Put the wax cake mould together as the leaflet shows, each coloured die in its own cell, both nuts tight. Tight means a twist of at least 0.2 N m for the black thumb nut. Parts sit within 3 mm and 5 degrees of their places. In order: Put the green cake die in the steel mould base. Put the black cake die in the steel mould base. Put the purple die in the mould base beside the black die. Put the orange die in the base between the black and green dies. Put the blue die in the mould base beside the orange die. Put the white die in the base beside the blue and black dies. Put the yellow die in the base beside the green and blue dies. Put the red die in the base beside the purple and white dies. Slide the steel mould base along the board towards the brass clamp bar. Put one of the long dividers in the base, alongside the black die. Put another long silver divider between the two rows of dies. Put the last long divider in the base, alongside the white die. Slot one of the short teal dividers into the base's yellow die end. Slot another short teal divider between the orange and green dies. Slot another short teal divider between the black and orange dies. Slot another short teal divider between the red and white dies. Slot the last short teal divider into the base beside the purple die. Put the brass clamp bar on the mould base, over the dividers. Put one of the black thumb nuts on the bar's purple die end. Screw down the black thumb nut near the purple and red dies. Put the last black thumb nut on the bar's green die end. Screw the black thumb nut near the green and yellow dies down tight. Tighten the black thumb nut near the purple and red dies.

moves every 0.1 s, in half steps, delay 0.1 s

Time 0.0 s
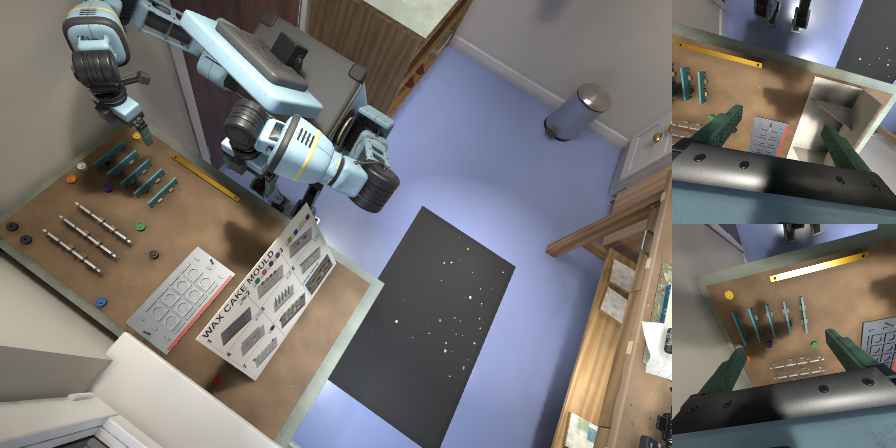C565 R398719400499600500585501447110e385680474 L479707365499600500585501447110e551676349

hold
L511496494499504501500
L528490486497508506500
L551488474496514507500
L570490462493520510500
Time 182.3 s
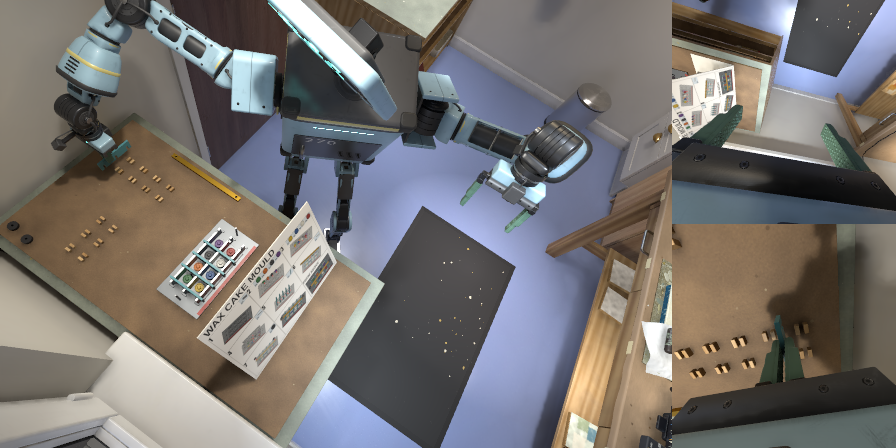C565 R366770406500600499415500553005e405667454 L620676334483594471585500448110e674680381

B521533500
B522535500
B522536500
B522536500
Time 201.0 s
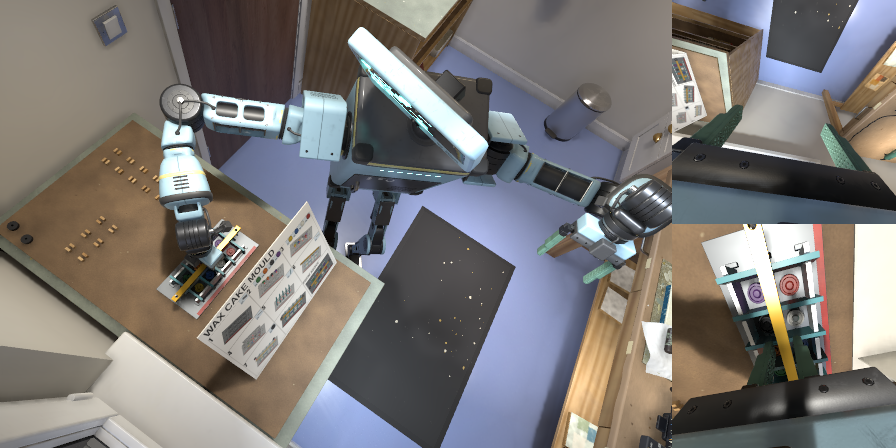C565 R450767327500600500584500446026e437690400 L663676307482594471585500448110e717680354

R500484500
hold
R500500500
hold
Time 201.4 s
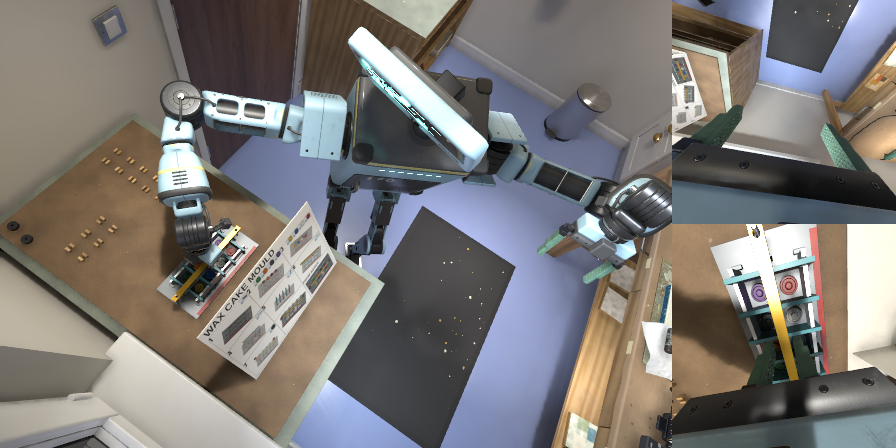C565 R450764327500600500584500446026e438688400 L663676307482594471585500448110e717680354

hold
B499498500
B497494500
B493490500
B490485500
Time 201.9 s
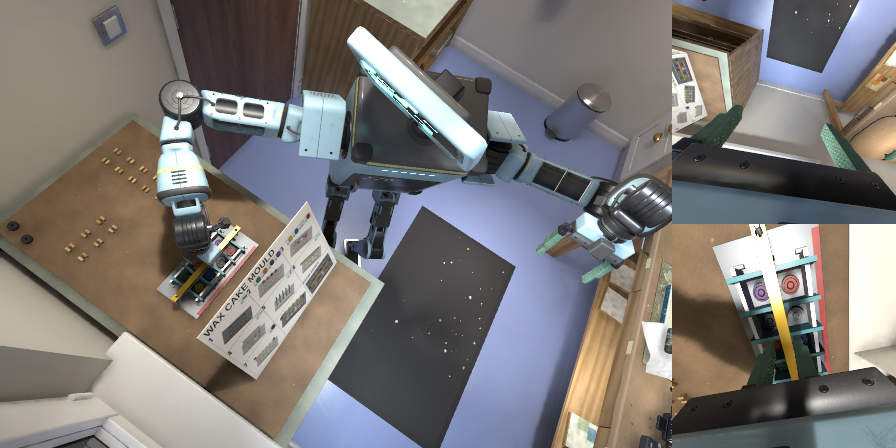C565 R449763327500600500584500446026e437689401 L662677307482594471585500448110e716680354

B487480500
B485475500
B483472500
B481469500
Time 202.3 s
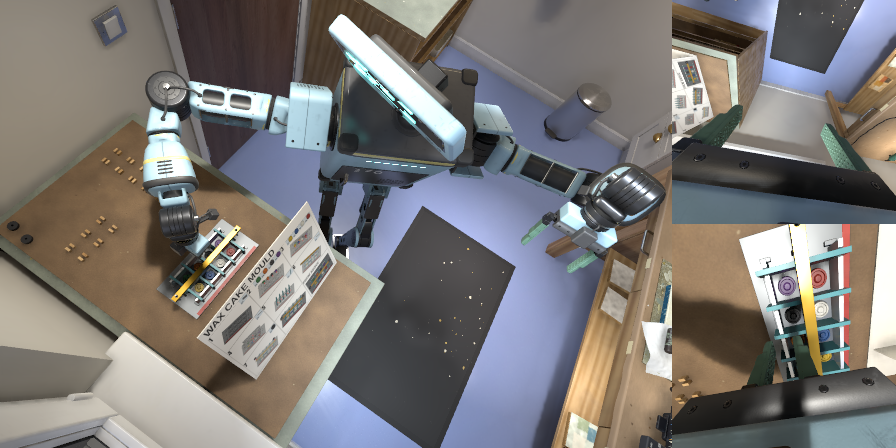C565 R440763334500600500584500446026e428689406 L652677314482594471585500448110e707680360

B479467500
B478465500
B478464500
B478463500
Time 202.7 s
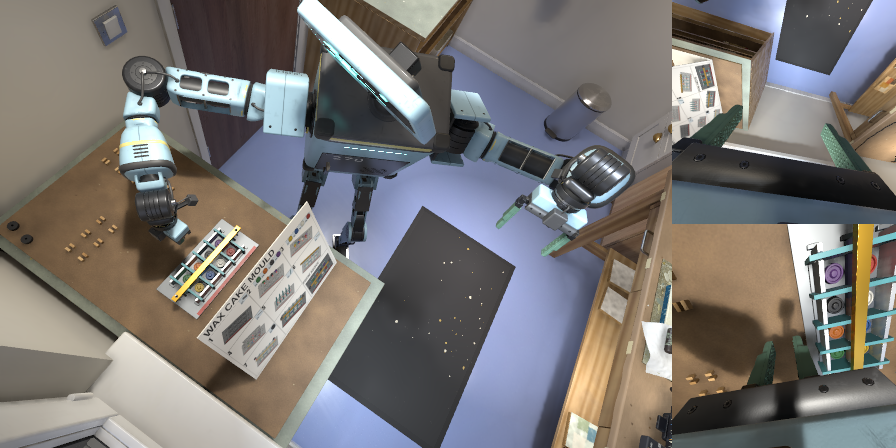C565 R425764343500600500584500446026e414689416 L637676323482594471585500448110e693680369

B478463500
B478465500
B479467500
B480469500
